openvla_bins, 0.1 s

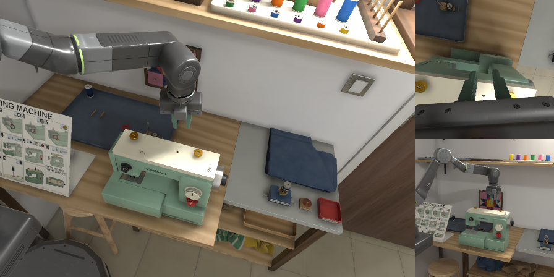R -78 -44 764, -7 54 84, 100 4 6, 26. Base. Camera 892, 12 -63 -77

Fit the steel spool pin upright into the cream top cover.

115 125 146 129 123 121 42 128 128 128
